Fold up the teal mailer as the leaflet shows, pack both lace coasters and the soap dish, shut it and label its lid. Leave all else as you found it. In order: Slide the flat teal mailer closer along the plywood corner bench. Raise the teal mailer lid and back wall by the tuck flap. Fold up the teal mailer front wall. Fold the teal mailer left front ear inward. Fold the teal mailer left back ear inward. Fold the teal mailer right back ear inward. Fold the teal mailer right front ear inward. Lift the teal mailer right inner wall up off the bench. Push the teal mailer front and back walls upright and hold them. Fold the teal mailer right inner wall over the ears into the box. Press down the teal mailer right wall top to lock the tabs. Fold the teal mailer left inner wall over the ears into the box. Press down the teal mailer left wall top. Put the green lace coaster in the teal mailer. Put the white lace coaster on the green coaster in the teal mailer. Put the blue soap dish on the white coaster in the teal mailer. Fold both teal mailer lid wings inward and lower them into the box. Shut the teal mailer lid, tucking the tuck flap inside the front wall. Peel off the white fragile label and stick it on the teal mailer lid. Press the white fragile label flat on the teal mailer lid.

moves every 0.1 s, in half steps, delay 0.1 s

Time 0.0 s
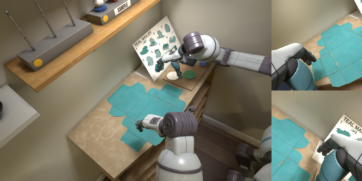C548 R526680436500600499419501559119t521486652i530630654m506630655e622695475 L498679338500600500581500441119t522514652i530370654m506370654e513693230

hold
R500502500 L500502500
Re504498500 Le504498495
Re508494498 Le508492494
Re512490498 Le511488490
Re514490497 Le514486488
R500504500e518488495 L500502500e518484486
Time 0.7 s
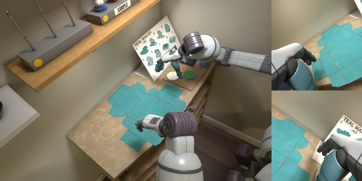C548 R526680436500600499419501559119t521486652i530630654m506630655e624693474 L498680338500600500581500441119t522514652i530370654m506370654e515691228

Re521484496 L500504500e520482483
Re523480497 Le522478482
Re522480495 Le522476482
Re522478495 Le523476483
Re524478494 Le523476483
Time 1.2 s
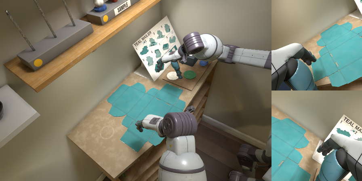C548 R526680436500600499419501559119t521486652i530630654m506630655e630688473 L498680338500600500581500441119t522514652i530370654m506370654e521685224

Re524476494 Le523474483
R502500499e524476494 Le523472483
Re524474494 Le523472483
Re522474495 Le520474487
Re521476496 Le517478489
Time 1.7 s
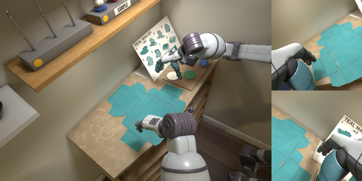C548 R525680435500600499419501559119t521486652i530630654m506630655e635681472 L497680337500600500581500441119t522514652i530370654m506370654e527678219

R507498505e516480496 L508494503e516482492
Re514482497 Le512484494
R508496503e500500500 Le500500500 B500500500
R511498503e496508502
L506496503
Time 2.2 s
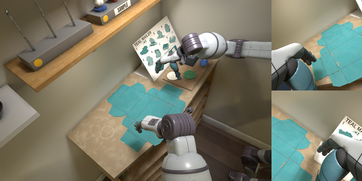C548 R524680434500600499419501559119t521486652i530630654m506630655e637679471 L497680337500600500581500441119t522514652i530370654m506370654e529676218

hold
hold
R504502507
Re495512491
R501502506e494522485
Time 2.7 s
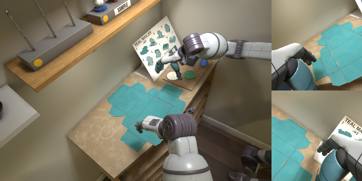C548 R525680434500600499419500559119t521486652i530630654m506630655e636680470 L498680337500600501581500441119t522514652i530370654m506370654e528676218

R499500503e493524481
Re494514489
hold
hold
hold
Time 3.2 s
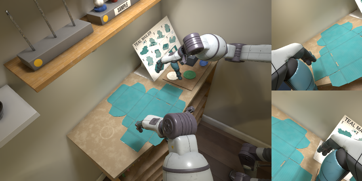C548 R525680434500600499419501559119t521486652i530630654m506630655e635683468 L498680337500600500581500441119t522514652i530370654m506370654e528676218

hold
B499502499
B497505498
B495510496
B493515494
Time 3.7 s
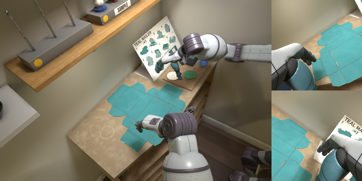C548 R525680434500600499419501559119t521486652i530630654m506630655e636683465 L498680337500600500580500441119t522514652i530370654m506370654e527676217

B490520493
B488524491
B487528490
B485531488
B484533487
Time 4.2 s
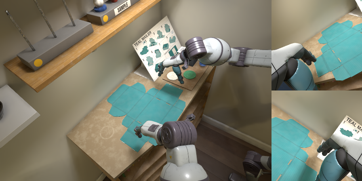C548 R527680424500600499421501562119t521486652i530630654m506630655e638683451 L496680328500600500578500438119t522514652i530370654m506370654e521676206

B483535487
B482536486
B482537486
B482537486
L500500500 B483536486
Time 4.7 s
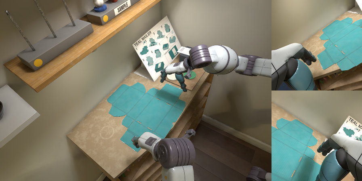C548 R528680409500600499425501566119t521486652i530630654m506630655e641683430 L493680315500600500575500434119t522514652i530370654m506370654e511676192

B484534487
B484532488
B485530488
B487527489
B489523491
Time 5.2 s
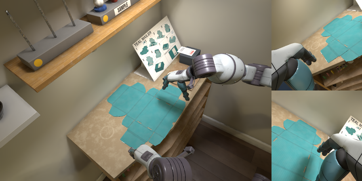C548 R529680396500600499428501569119t521486652i530630654m506630655e643683412 L489680303500600500572500430119t522514652i530370654m506370654e502676180

B491519493
B493515495
B495510496
hold
hold
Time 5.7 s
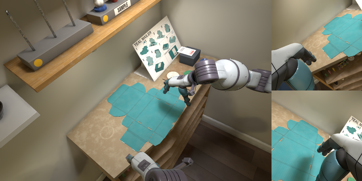C548 R529680389500600499429501571119t521486652i530630654m506630655e643683404 L487680298500600501570500429119t522514652i530370654m506370654e498676175

hold
hold
hold
hold
hold
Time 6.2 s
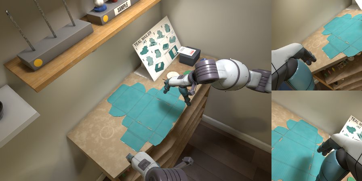C548 R529680390500600499429501571119t521486652i530630654m506630655e643683405 L487680298500600500570500429119t522514652i530370654m506370654e498676176

hold
hold
Lt508495502i500496499m500499500
Lt545468501i502482492m500489498
Lt572431484i504470484m500472494
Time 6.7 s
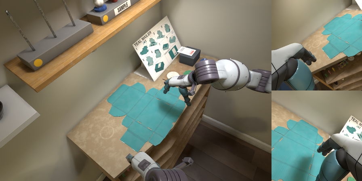C548 R529680389500600499429501571119t521486652i530630654m506630655e643683405 L487680298500600500570500429119t526512653i530369653m506369654e498676175

Lt565399459i506463474m500457485
Lt518391442i506468474m501454475
Lt481419452m501469478
Lt476460477i502493493m500489490
Lt485488495i501498498m500502502
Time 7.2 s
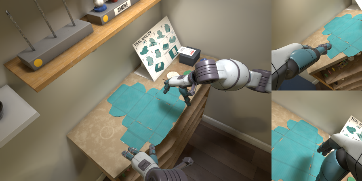C548 R529680389500600499429501571119t521486652i530630654m506630655e643683405 L487680298500600500570500429041t585381597i537326624m506314630e498676176

Lt494504507i501511510m500534522
Lt489514516i503523518m501601517
Lt479522520i503531521m501629468
Lt472523515i503522514m501599433
Lt478514507i501513507
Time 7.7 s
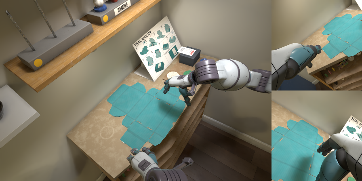C548 R529680389500600499429501571119t521486652i530630654m506630655e643683405 L487680298500600500570500429000t562392613i540352644m507434632e498676175

Lt488505499i500508504
Lt497503502m500501491
Lt499503502m500499494
R496512527498498496500t500503501i500497501m500496500 L486512521t500503502m500498495
R486530568495496494500t500507501i500493501m500493500 L467528553499502498500
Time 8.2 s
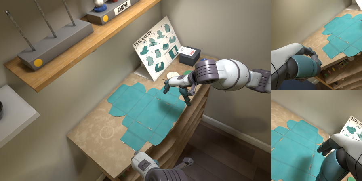C548 R529680390500600499429501571119t521486652i530630654m506630655e644683405 L487680298500600500570500429000t545403618i540363650m507451582e498677177

R480544596492494493500t500510501i500490501m500490500 L452542577496502497500t499501499
R480548605491494491500t500511501i500489500m500489500 L447546584496502497500
R480544605493494490500t500510500i500490500m500489500 L450544581497502499500
R480542601494492492500t500511500i500490500m500489500 L451540575498502501500
R481542598495492494500t500510500i500490500m500489500 L451542575500502500500
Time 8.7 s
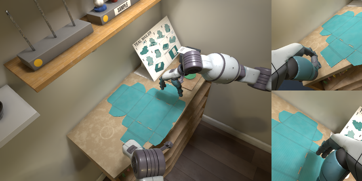C548 R524692415510599492426513566093t522501654i530614655m506615654e644680406 L474691318503600497569496428000t544404617i540363650m507450580e494686199

R481544602494494492500t500506500i500497500m500495500e486480507 L450544578499502498500
R483546597494494492500t500506500i500497500m500498500e479480507 L450544581499502498500
R484548585495494494500t500499500m500499500e477486503 L450542581498502501500
R489550557496496497500t500502500i500496500m500496500e485498497 L455544569498502501500
R494542528t500503500i500496500 L463546555500502500500
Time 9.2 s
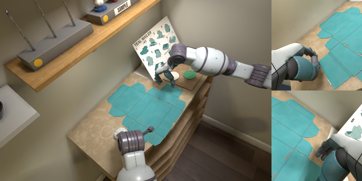C548 R520705439518597485423523560078t522509653i530607655m506607654e638676407 L460702339505600495567493426000t544404617i540363650m507450580e493690220

R501538506t500507500m500498500 L477546534
R502536499t501517499i500491499m500495499 L490542515
R502526499t500501500i500499500m500499500 L499538503
Ri500501500 L502536499
Rt499492500 L500528500
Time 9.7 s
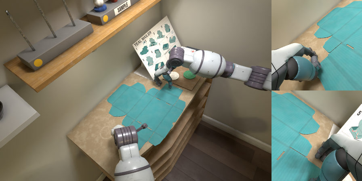C548 R519712441516598487423521560062t522519653i529601654m506602654e640679406 L456714346505600495567493426000t544404617i540363650m507450580e495694223

Ri501503501
L498516501i500502500
hold
hold
R505514497 L502510499
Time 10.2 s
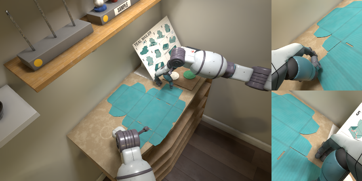C548 R520712441515598487423520560069t521513653i530602655m506603654e640679406 L456715346503600498567496426000t544404617i540362649m507450580e496695221

R515508490i500503500 L507506496i499503502
R527504479496502493500 L513502491494502497500i499503502
R540504468497504495500 L519498485i499505502
R545504461498504496500i500497500 L525498478496504497500i500507503
R548504459498506496500i500496500 L529500474496506497500i500507503
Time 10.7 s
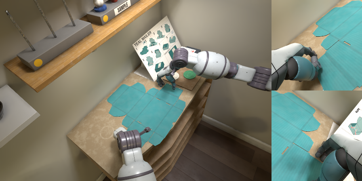C548 R526711436516598487424521562072t521513653i530607655m506603654e649682406 L459714343504600496566495425000t544404617i540362649m507450580e496695218

R548504457497506495500e544508502 L528502472496508497500
R547504460498506496500i500497500 L530502471496508497500
R547504460498506496500i500497500 L530502471496506497500
R548504459496506497500 L530504471496506497500
R548504459496506497500 L530504471499508498500i500503501
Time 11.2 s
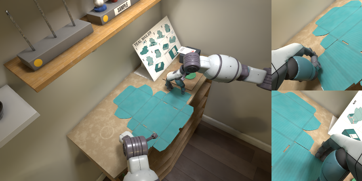C548 R539711425515598486428521566070t521513653i530604654m506603654e661685406 L467714336504600495562494421000t544404617i540364650m507450580e497695209

R546502458498506496500 L530504471497508499500i501503500
R527486466503500496500 L509486491501512502500
R499460476508492498500 L473460521509518504500
R481456476515486499500i500501500 L447456546513524507500i500499500
R478480466521480498500 L443478559511530508500i499497499
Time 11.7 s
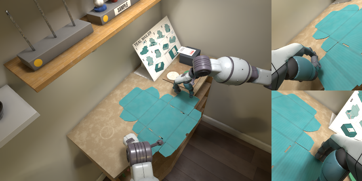C548 R545706417516598490427518566069t521513653i530602655m506603654e665685406 L467708335500600500551500414000t544404617i541367650m507450580e496692207

R484498461525478496500 L446496565509534509500
R488502459524478499500e497494504 L447498566509534509500
R488504456525476500500 L446500565509534509500i500499500
R488506456525476500500 L447502566509534509500
R487506457524476499500 L446502565511534508500
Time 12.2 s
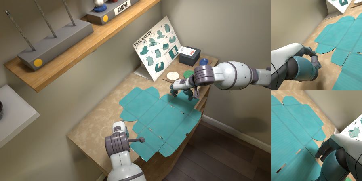C548 R541705407516597518415505552070t521513653i530603655m506603654e663684406 L452707353493599509522510403000t544404617i540364649m507450580e491689222

R486506460524478499500 L446502565511534508500
R488506459525478500500 L446502565509534509500
R489506458525476500500 L447502566509534509500
R490506460524476499500 L448502565509534509500
R490506460524478499500 L448508565509534509500
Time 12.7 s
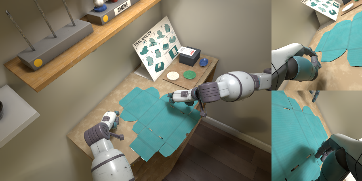C548 R537706397510589544405495532070t521513653i530603655m506603654e661685406 L436707372491598520489519402000t544404617i540364650m507450580e489683244

R490506460525478500500 L456518562509532509500
R489508461525478500500e498498501 L466530556508528507500
R489508461525476500500e496498502 L478538548505524506500
R491506462524476499500 L483540541504522507500
R492508459524478499500 L490532528503516505500
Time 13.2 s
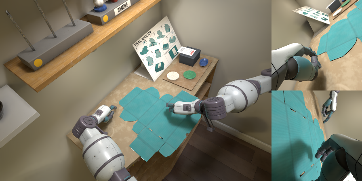C548 R534707387498576565401490509070t521513653i530603655m506603654e660686405 L426714387492595529461524411000t544404617i540364650m507450580e490675268

R491506462525478500500 L495512512
R490508460525476500500
R490508460524476499500 L499500498
R492506472518484500500
R497502490
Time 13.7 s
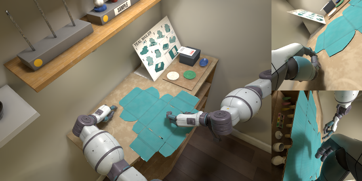C548 R531708377483559579401491485070t521513653i530603655m506603654e659687404 L425716390492595531457524413000t544404617i540364650m507450580e491673272

R499502498502498499500
hold
R500500500
Re503508494
Re511532478
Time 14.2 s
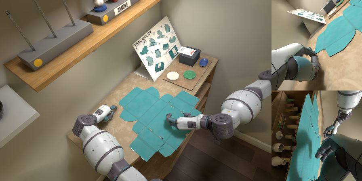C548 R530709376482557580402492484070t521513653i530603655m506603654e659688404 L425717390492595531457524413000t544404617i540364650m507450580e491673272

Re515552465
R500500500e516558458
Re515556456
Re513554452
Re513554451
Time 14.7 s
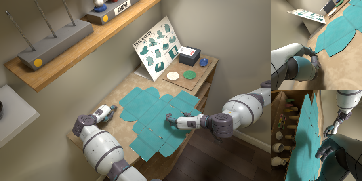C548 R530709376482558579402492484070t521513653i530603655m506603654e663702393 L425717390492595531457524413000t544404617i540364650m507450580e491673272

Re511554447
Re509554443
R500500500e508552442
Re504550439
Re502550436
